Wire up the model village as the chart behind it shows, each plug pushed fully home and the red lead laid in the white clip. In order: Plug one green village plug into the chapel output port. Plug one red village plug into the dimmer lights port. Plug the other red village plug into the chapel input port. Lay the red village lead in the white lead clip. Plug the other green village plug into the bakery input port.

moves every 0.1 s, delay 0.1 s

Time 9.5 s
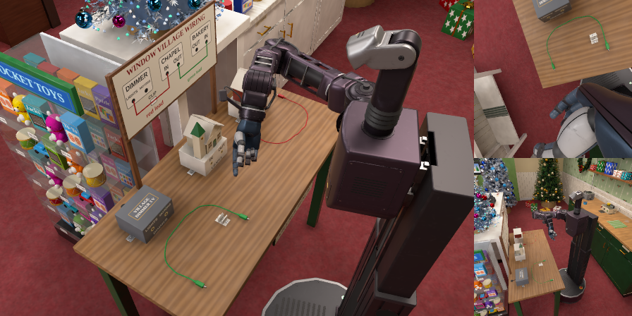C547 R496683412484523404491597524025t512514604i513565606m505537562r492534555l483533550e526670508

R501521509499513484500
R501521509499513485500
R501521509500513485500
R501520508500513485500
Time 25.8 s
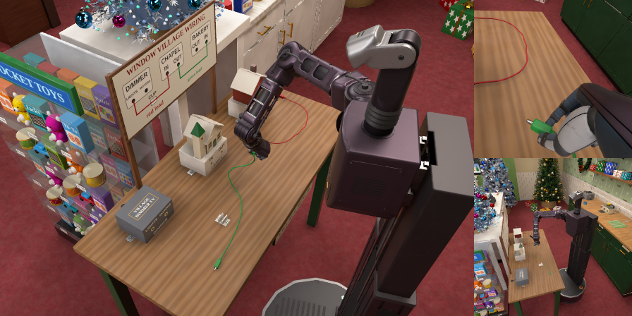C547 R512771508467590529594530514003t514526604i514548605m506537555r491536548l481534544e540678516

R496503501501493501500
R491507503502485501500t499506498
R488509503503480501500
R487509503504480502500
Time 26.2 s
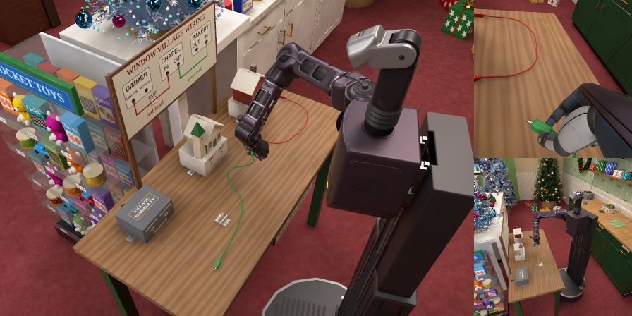C547 R509773509462589525590530530003t513526604i514548605m506537555r491536548l481534544e538679514

R487510504504480502500
R488510505504480502500t500507498i501494498e502509499
R488511505503480502500t500508498i501492498e505511500
R487511505503480503500t501509497i502491497m500501499r500500499e509514501
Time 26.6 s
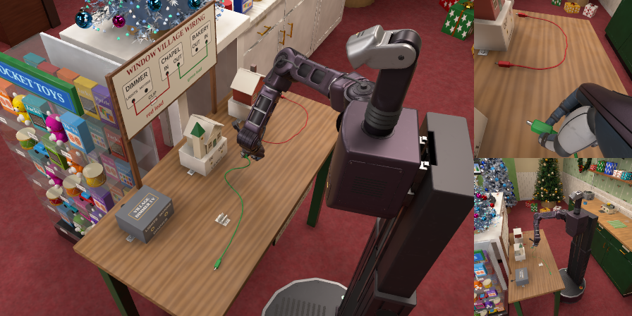C547 R503778511454587517578530555003t513527604i514548605m506537555r491536548l481534544e538682513

R486512506503480504500t501511497i502489496l501501499e509514501
R487513507503480504500t501512496i502488495e510515501
R489512507503483504500t501513496i501487495m500500499l500501499e508512500
R491509505502487503500
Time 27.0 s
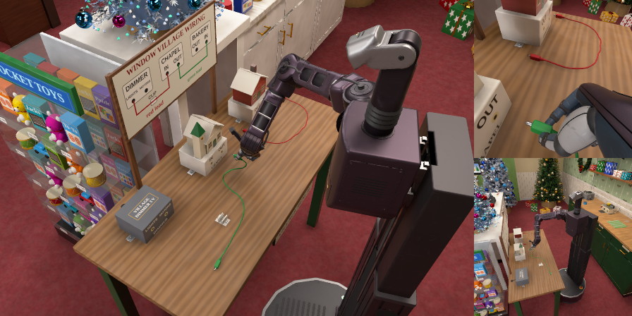C547 R497783513447584507559530575003t513527604i514548605m506538554r491536548l482535543e541688513

R495505502501493502500i502487495
Rt501511497i502489496r500501499
Rt501506498i501493498
Rt501505499i501495499r500500501
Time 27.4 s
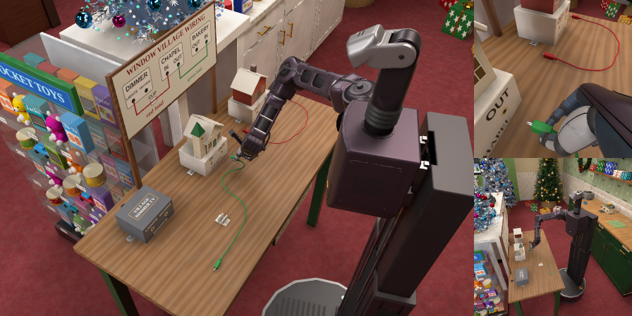C547 R496784514445583505553531579003t513527604i513548605m506538553r491536547l481535543e541689513

R500499499i501494498m500500501l501499501
hold
R499499500m500500502
R495499503
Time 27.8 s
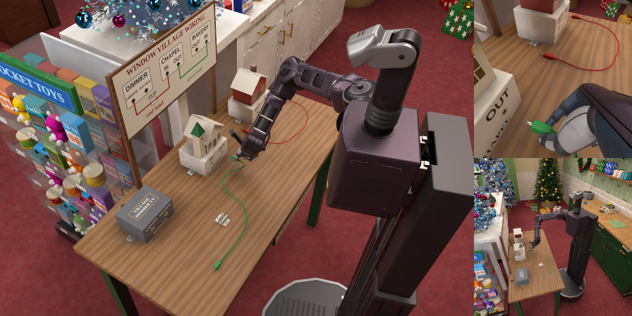C547 R496784514445583505553531579004t513526604i513548605m506538554r491536548l482534544e541689513

R491499506
R489500508
R489500508
R491500506
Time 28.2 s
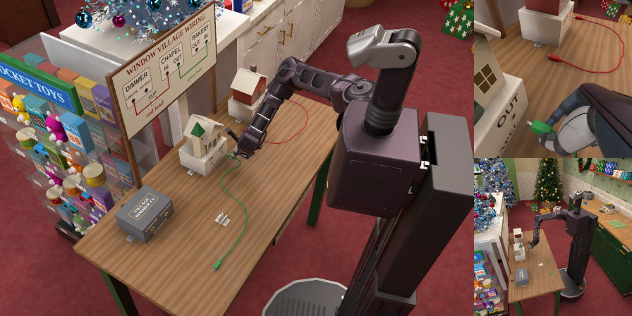C547 R492785517445583505554531579004t513526604i513548605m506538555r491536548l482534544e539689512

R492499505500499501500
R494499503
R496499502
R497499501
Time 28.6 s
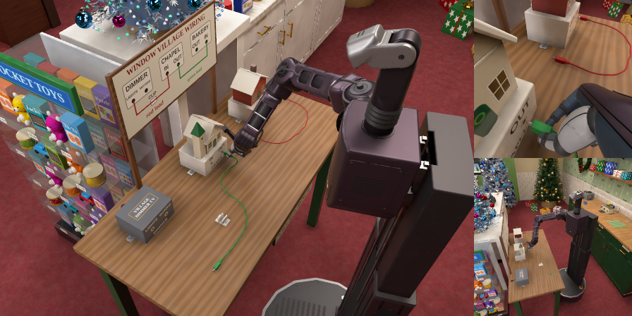C547 R489785519444583504553531579004t513526604i513548605m506538555r491536548l482534544e539689512

R497499502
R497499501
R497499501t501507498l500500501
Rt501508498i501493498
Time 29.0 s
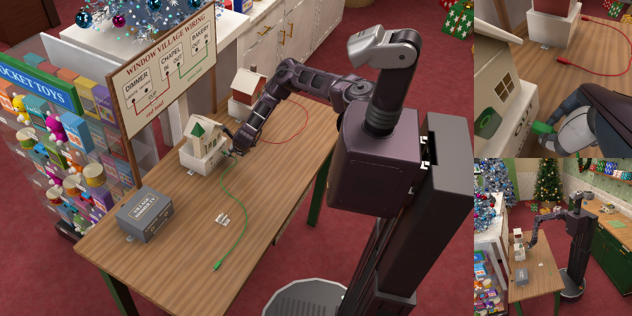C547 R488784520444583504553531579004t512526604i513548605m506538555r491536548l482534544e538689511

Rt502509497i502491497m500500499l500501500
Rt502510497i502489496m500500498r500500499l500501499
Rt503511496i502488495
Rt503512496i502486494
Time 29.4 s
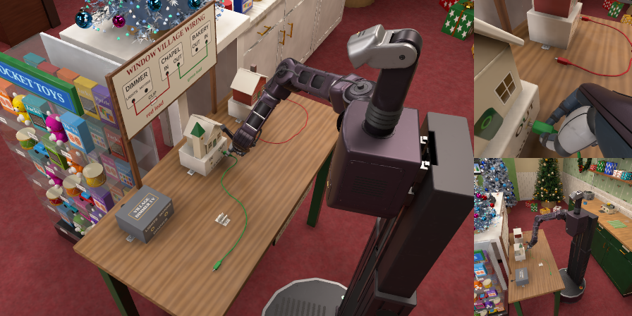C547 R488784520444583504553531579003t512527604i513548605m506538553r491536548l481535544e538689511

Rt504519493i504480491
Rt504524490i505476488
R498499500500501500500
R496499501500502500500t504525489i505476488
R495499501500503500500
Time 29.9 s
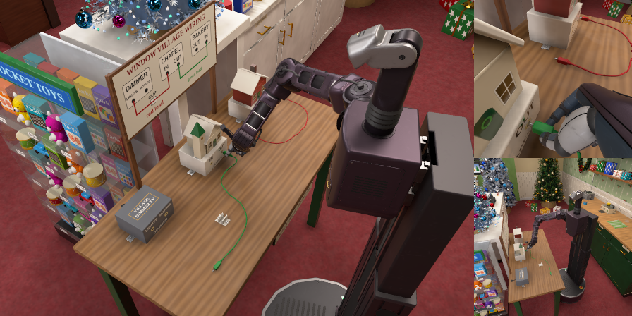C547 R488784520445583504553531579002t512528604i513547605m506538553r491536548l481535543e538689511

R494500501501504500500
R494500500t506523490i505475487l500500499
R494500500500502500500
hold
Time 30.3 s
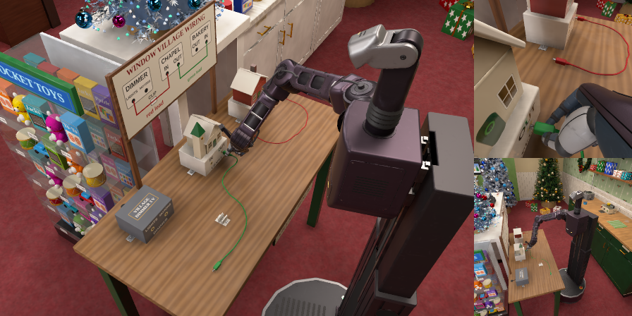C547 R487784521445583507557531576001t510529603i513548605m506538553r491536548l481535543e537690510

R496499500500500501500t508522490r500501499
hold
hold
R495500500500504500500
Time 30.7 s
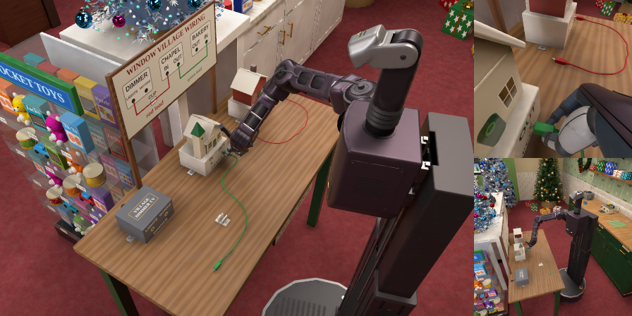C547 R487784521445583507557531576001t510529603i513548605m506538553r491537547l481535542e537690510

R494499499500508500500
R493499500500508501500
R492499501501505501500t509522491
R491500502
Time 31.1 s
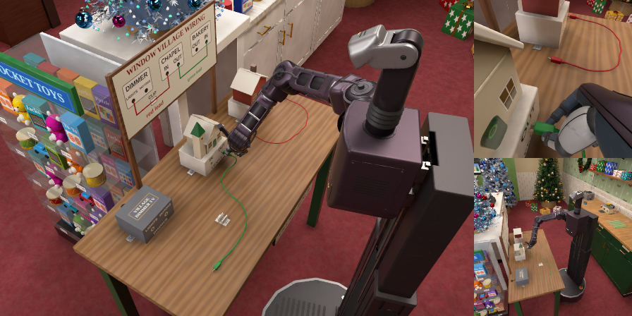C547 R487784520446583512563531571001t510530603i513548605m506538553r491537547l481535542e535691509

R491501502500501500500
R491500502500501501500
hold
R495499502
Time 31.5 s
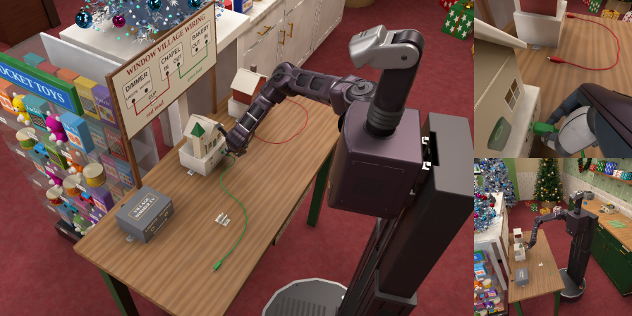C547 R486784521446583513565531570001t510529603i513548605m506538553r491537547l481535542e535691509

hold
Rt510523490
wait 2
R497500501500495500500
R500500500500490500500
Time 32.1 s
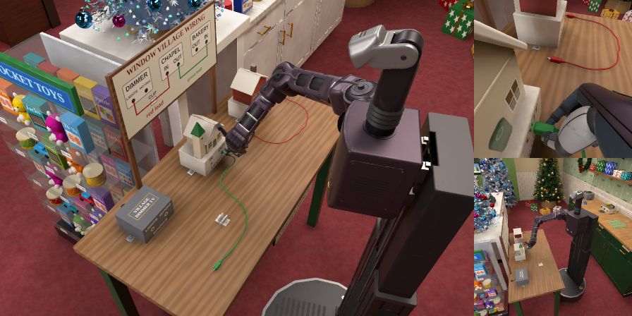C547 R486784521446583513564531570001t511529603i513548605m506538553r491537547l481535542e535691509

R502500499501487500500
R503500499501488500500
R503500499500491500500
hold
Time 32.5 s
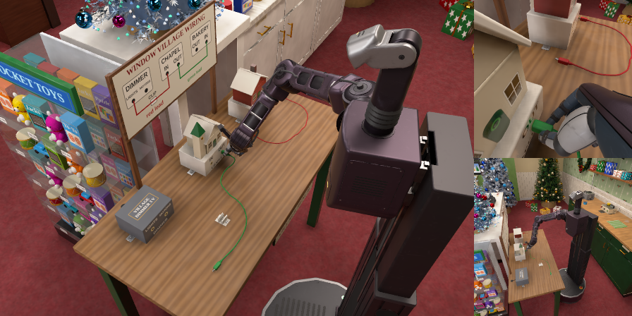C547 R487784521445583504552531580002t515528604i514548605m506538553r491537547l481535542e538689511

hold
hold
hold
R501499499500501501500t503518493i503481491
Rt501506498i501493498
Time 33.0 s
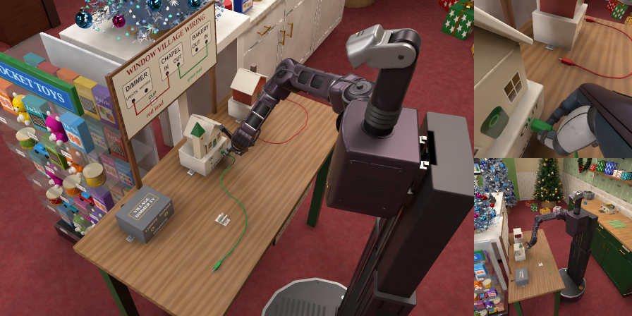C547 R487785520445583503551531580002t516528604i514548605m506538553r491537547l481535542e538689511

R501499499501501501500t500499500i500501500
Rt500497500i499503500
Rt500496500i499505500
Rt499493500i499510499m500500502r500498502l501499503
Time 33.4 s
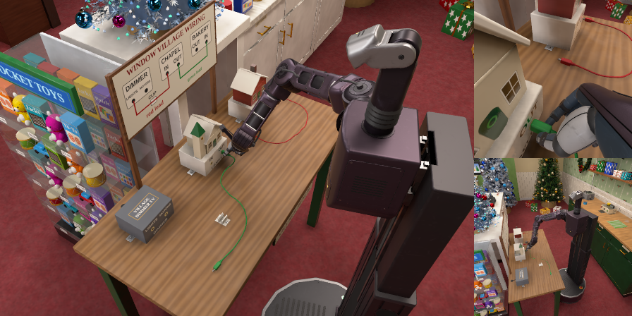C547 R487785520444583504551531580007t515525604i514550605m506538553r491537547l481535542e538690511

R501495498t498494500i499508500m500499506r500497504l500499502
R503491497499499499500t498498500i499505500m500499504r500499504l501498505
R510484493m500500505r500499503l500499502e507486509
R516481489m499500504l501498503e514487512
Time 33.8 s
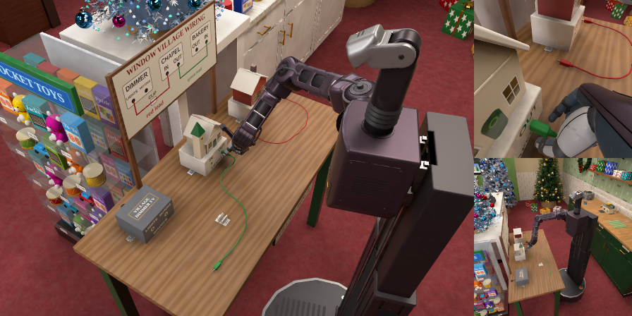C547 R488782520445583503551531580015t514520604i513558605m506537558r491534551l482534546e539688512

R517482488t499501500m499500504r500500502l501499502e519492512
R515486490r500500502l501499502
R509492494
Rm500500501r500500502l500500501
